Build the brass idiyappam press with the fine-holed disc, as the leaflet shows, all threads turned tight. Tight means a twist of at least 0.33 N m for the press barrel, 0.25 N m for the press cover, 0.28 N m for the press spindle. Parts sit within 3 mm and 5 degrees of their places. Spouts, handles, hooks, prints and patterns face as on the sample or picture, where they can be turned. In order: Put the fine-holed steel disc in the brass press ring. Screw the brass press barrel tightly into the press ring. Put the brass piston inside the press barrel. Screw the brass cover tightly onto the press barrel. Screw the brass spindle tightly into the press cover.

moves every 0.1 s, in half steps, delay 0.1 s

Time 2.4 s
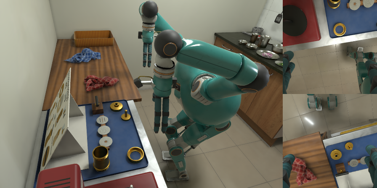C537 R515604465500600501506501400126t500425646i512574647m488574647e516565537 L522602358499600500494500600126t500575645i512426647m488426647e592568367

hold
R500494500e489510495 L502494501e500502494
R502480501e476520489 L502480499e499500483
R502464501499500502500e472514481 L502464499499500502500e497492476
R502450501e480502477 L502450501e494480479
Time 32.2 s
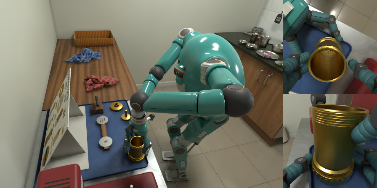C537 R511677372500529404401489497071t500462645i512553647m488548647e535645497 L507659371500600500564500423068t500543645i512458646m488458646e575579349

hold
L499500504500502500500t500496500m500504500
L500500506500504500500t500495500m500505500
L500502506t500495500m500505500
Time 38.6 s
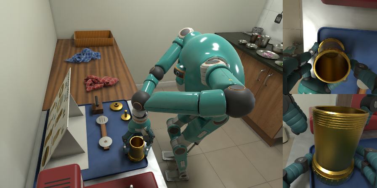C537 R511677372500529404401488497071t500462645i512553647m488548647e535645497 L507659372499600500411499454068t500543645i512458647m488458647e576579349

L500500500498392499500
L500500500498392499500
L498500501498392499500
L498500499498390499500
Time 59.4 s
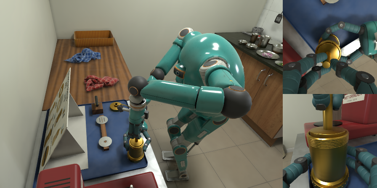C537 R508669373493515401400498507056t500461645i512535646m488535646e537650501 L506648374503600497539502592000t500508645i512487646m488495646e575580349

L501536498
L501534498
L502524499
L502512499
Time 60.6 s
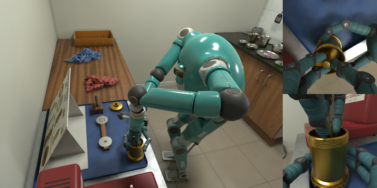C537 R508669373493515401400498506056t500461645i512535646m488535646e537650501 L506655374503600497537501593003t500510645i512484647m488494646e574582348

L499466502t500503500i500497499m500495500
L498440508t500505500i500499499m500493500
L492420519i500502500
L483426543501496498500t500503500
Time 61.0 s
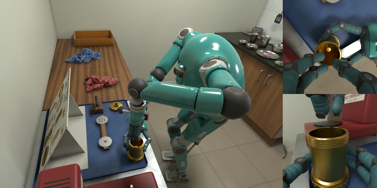C537 R508669373493515401400498506056t500461645i512535646m488535646e537650501 L506643376503600497536502593011t500514645i512483646m488488646e574580349

L475446568501494498500
L468478584501494498500
L464506591500492500500m500499501e424522523
L463524593500492500500
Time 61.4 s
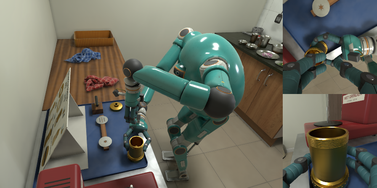C537 R508669373493515401400498507056t500461645i512535646m488535646e537650501 L499637392503600497532501595012t500515645i512485647m488486646e560584352

L464528591500492500500
L464530591500492500500
L464532591500492500500
L464532591502492501500
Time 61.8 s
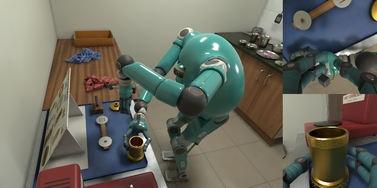C537 R508669373493515401400498506056t500461645i512535646m488535646e537650501 L491643412504600497526502597013t500515645i512485647m488486647e543590360

L464532591502492501500
L464530591501492502500
L464532591501492502500e439520563
L464534591501492502500
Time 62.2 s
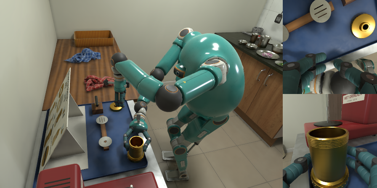C537 R508669373493515401400498506056t500461645i512535646m488535646e537650501 L484650432503600498520501598013t500515645i512485647m488486647e529596373

L464536590501492502500
L468542584501490502500
L470542577501490502500
L476532558503492503500
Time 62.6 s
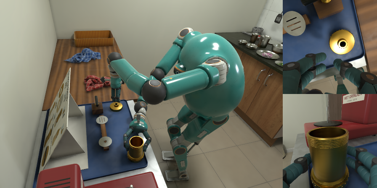C537 R508669373493515401400498506056t500461645i512535646m488535646e537650501 L477659451502600499513500599013t500515645i512485647m488486647e518602388

L485522535
L493510515501498502500
hold
L500500500
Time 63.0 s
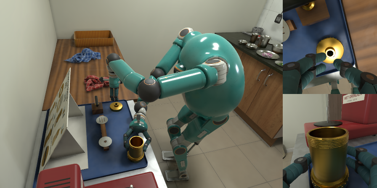C537 R508669373493515401400498506056t500461645i512535646m488535646e537650501 L475661456500600500511499599013t500515645i512485647m488486647e517604392

hold
Lt500504500i500496500m500496500
L500504500t500511500i500489500m500489500
L499508502t500511500
L499518502
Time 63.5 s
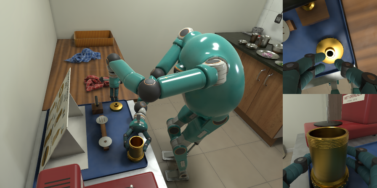C537 R508669373493515401400498506056t500461645i512535646m488535646e537650501 L475662456500600501511499599024t500521645i512480647m488480647e517604392

L499526504498500501500
L499532504
L498532506
L499532502
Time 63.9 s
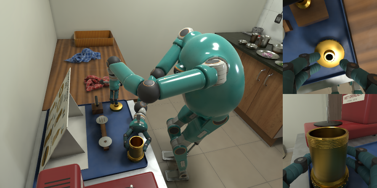C537 R508669373493515401400498506056t500461645i512535646m488535646e537650501 L474668457500600500511500599035t500527645i512475647m488475647e516607393

L500528500
L500522500
L500512500
L500506500
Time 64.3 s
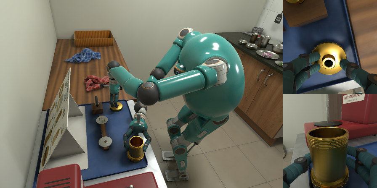C537 R508669373493515401400498506056t500461645i512535646m488535646e537650501 L474673457500600500511500599035t500527645i512474647m488475647e516610394

hold
hold
Lt500495500i500505500m500506500
hold
hold
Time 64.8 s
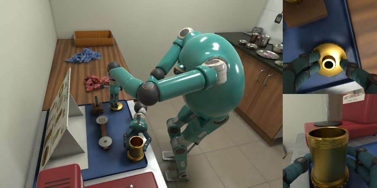C537 R508669373493515401400498506056t500461645i512535646m488535646e537650501 L474673457500600500511500599034t500526645i512475647m488475647e516610394

Lt500495500i500505500m500506500
Lt500495500i500505500m500506500
Li500505500m500506500
Lt500501500i500505500m500501499
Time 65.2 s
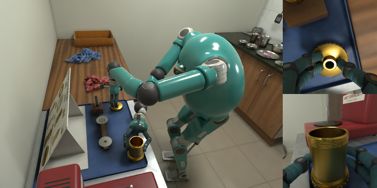C537 R508669373493515401400498506056t500461645i512535646m488535646e537650501 L474673457500600500511500599022t500520646i512481647m488482647e516610394

Li500505500m500501499
Li500505500
Li500505500
Li500505500
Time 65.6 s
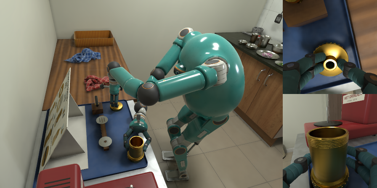C537 R508669373493515401400498506056t500461645i512535646m488535646e537650501 L474673457500600500511500599021t500522646i512486647m488483647e516610394

Li500506500
Li500506500
Li500506500
Li500507499
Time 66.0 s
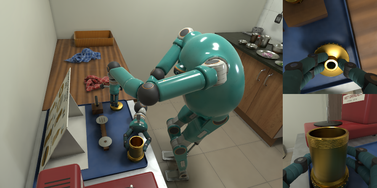C537 R508669373493515401400498506056t500461645i512535646m488535646e537650501 L474673457499600500511500599020t500523646i512489647m488483647e516610394

Lt500493498i500505498m500504499
Lt500483494i500511495m500511496
Lt500474489i500517491m500518493
L500494500500494500500t500480492i500513493m500513495
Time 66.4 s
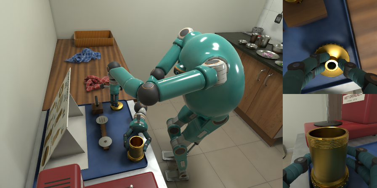C537 R508669373493515401400498506056t500461645i512535646m488535646e537650501 L474673457499600500511500599015t500521645i512493647m488485646e516610394

L500480500500484500500i500510495m500514495
L500456500500464500500t500483493i500507497m500515494
L500428500498440499500t500481492i500509496m500518493
L501408496498418499500t500479491i500511495m500520492
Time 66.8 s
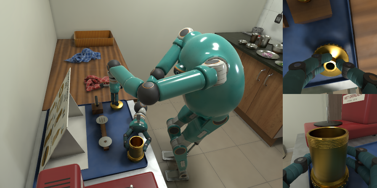C537 R508669373493515401400498506056t500461645i512535646m488535646e537650501 L474667457500600500492500600012t500519645i512496645m488484646e516606393

L503398489498404499500t500476489i500513494m500522491
L509404476498396499500t500477489m500522490
L514412462499394498500t500477489m500523490
L520424450499394498500
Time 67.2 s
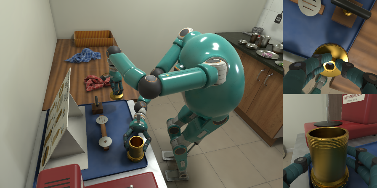C537 R508669373493515401400498506056t500461645i512535646m488535646e537650501 L476647453499600500428500570011t500518645i512496645m488484647e518596388

L523434438497394497500
L528446427496394499500
L532458416496396499500e551466434
L535466406499398498500
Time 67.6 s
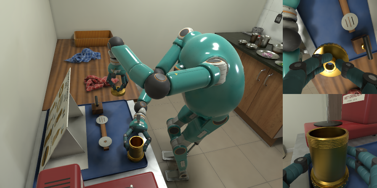C537 R508669373493515401400498506056t500461645i512535646m488535646e537650501 L481634439500600500400500498011t500518645i512496645m488484647e527589376

L536472402499400498500m500524489
L539476401498400499500
L539478401498402499500
L538476403499402498500
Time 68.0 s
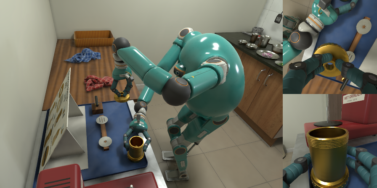C537 R508669373493515401400498506056t500461645i512535646m488535646e537650501 L489628417500600500428500431011t500518645i512497645m488484647e543584362

L538476403499402498500
L538484403499400498500
L537496400499398498500
L535516404499396498500i500511495m500525488
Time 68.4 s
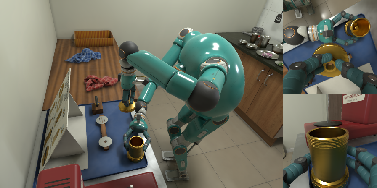C537 R508669373493515401400498506056t500461645i512535646m488535646e537650501 L497625396500600501493501400011t500518645i512497645m488484647e561580353

L533538412498396499500
L529558425498406499500
L523570438498418499500
L518564455498436499500
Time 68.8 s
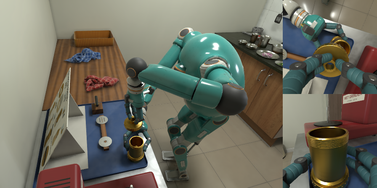C537 R508669373493515401400498506056t500461645i512535646m488535646e537650501 L503635378500600502561502421011t500518645i512496645m488484647e575578349

L511544472499458502500
L506522487499478502500
L502508494
hold
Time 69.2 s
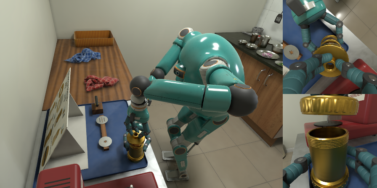C537 R508669373493515401400498506056t500461645i512535646m488535646e537650501 L505644373498600502580502440011t500518645i512496645m488484647e578578349

L500498500
hold
hold
L502502507
L505508512
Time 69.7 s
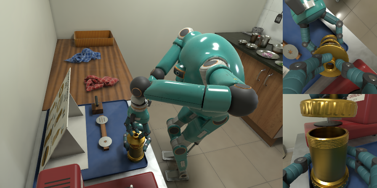C537 R508669373493515401400498506056t500461645i512535646m488535646e537650501 L506644373498600502580502441011t500518645i512496645m488484647e578578349

L505516512i500510495m500526487
L505522506
L501522502
L499516502
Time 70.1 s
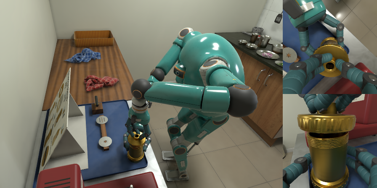C537 R508669373493515401400498506056t500461645i512535646m488535646e537650501 L506648374498600502580502441011t500518645i512496645m488484646e578578349

L500508500
hold
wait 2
L500500500i500509496
hold
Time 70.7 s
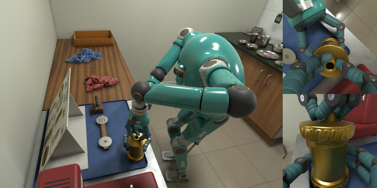C537 R508669373493515401400498506056t500461645i512535646m488535646e537650501 L506650374498600502580502440011t500518645i512496645m488484646e578579349

hold
hold
L500500500
L500502500
hold
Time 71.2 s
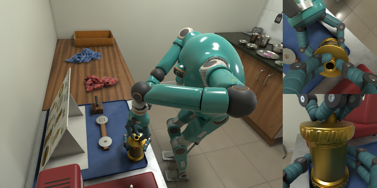C537 R508669373493515401400498506056t500461645i512535646m488535646e537650501 L506650374498600502580502440011t500518645i512496646m488484646e578579348

hold
hold
hold
L500500500m500527486
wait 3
L500500500
Li500508497
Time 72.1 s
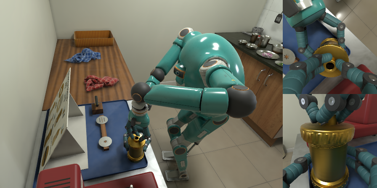C537 R508669373493515401400498506056t500461645i512535646m488535646e537650501 L506651374498600502580502440011t500518645i512496646m488484646e578579348

hold
L500500500
hold
L500500500
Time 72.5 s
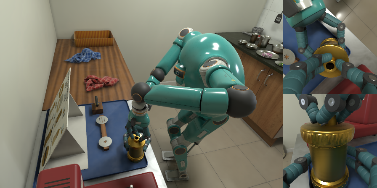C537 R508669373493515401400498506056t500461645i512535646m488535646e537650501 L506651374498600502580502440011t500518645i512496646m488484646e578579348

L500500500500506500500
L500500500500542500500
L498498499500582500500
L496498499502602501500
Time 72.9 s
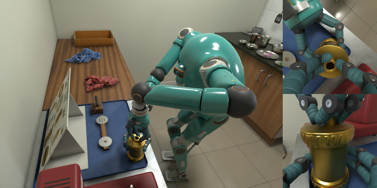C537 R508669373493515401400498507056t500461645i512535646m488535646e537650501 L507651374499600502566502425011t500518645i512496646m488485646e577579348

L496498501502608501500
L496498501501608502500
L495498503501608502500
L494498505502608501500
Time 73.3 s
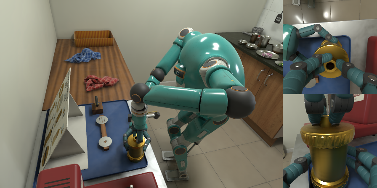C537 R508669373493515401400499507056t500461645i512535646m488535646e537650501 L507651374500600502495502400011t500518645i512496646m488485646e577580348

L494500505502608501500e491496503
L494500506504608501500
L493500508504610501500
L496500507504610501500
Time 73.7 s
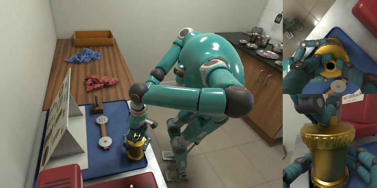C537 R508669373493515401400499507056t500461645i512535646m488535646e537650501 L506651373502600501426502433011t500518645i512496646m488485646e575579349

L497500510504608501500
L497502510504608501500
L499502510504610501500
L501502511504610499500
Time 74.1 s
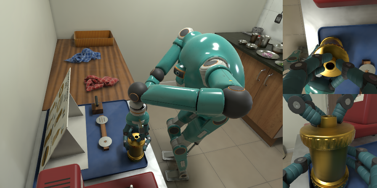C537 R508669373493515401400499507056t500461645i512535646m488535646e537650501 L506651373502600499400502505011t500518645i512496646m488485646e575580349

L501502511504608499500
L501502511502608499500
L503502509502610499500
L505502510504610499500
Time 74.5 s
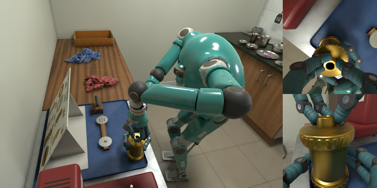C537 R509669373493515401400498506056t500461645i512535646m488535646e537650502 L505651374501600497433503574011t500518645i512496646m488485646e575580349

L505502510504608499500t500477490i500508497m500527486
L506502508504608499500
L506502506502608499500
L506500506502608499500
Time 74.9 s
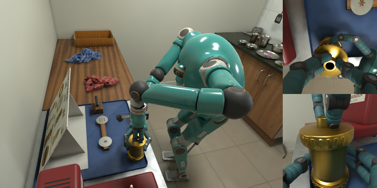C537 R509669373494515401400497506056t500461645i512535646m488535646e537650501 L505651374499600497505503600011t500518645i512495646m488484646e576580348

L507500504503608497500
L508500502502608499500t500479490i500509496m500528485
L508500502502608499500
L506500502502608499500
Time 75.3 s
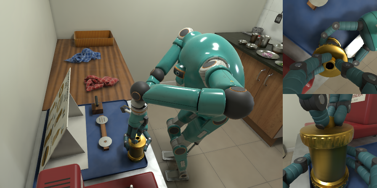C537 R509669373494515401400498506056t500461645i512535646m488534646e537650501 L506651374497600498575503567011t500517645i512495647m488484646e577580348

L504498501502608499500
L504498499501608498500
L504498499500600500500
L502498499502562501500
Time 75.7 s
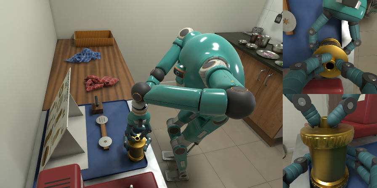C537 R509669373493515401400498506056t500461645i512535646m488534646e537650501 L506651375498600500600502494011t500518645i512496646m488484646e578580348

L501498498500524500500
hold
hold
L500500500500496500500t500483493i500506498m500522490
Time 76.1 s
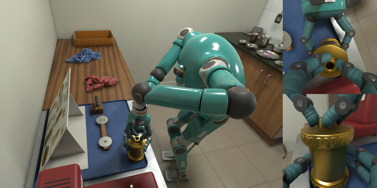C537 R509669373493515401400498506056t500461645i512535646m488534646e537650501 L506652375498600501597502475011t500518645i512496646m488484646e578580348

L501498498501494498500t500494498i500502499m500508497
L498492493t500501500i500499500m500499500
L495488488499492496500t500502500i500498500m500498500
L497490489499456496500t500503500i500497500m500497500
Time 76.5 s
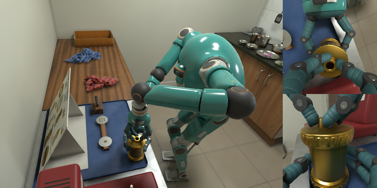C537 R509669373493515401400498506056t500461645i512535646m488535646e537650500 L506651374499600501598501478014t500520646i512495647m488482646e577580348

L498494493499416498500t500504500i500496500m500497500
L500498494496394499500t500512500i500481499m500488500
L500500494496390499500t500519500i500468499m500478500
L501502496498390499500t500525500i500457498m500474500
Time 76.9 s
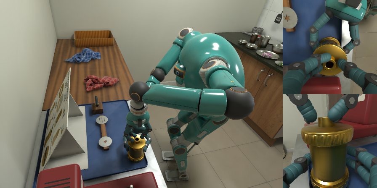C537 R509669373493515401400498506056t500461645i512535647m488535646e537650501 L506650373500600500593500538029t500527646i512486646m488475647e577580348

L500500500500390500500t500522500i500464498m500478500
L501500502498392499500t500512500i500481500m500489500
L501500502498392499500i500495501
L499500502498392499500m500499500
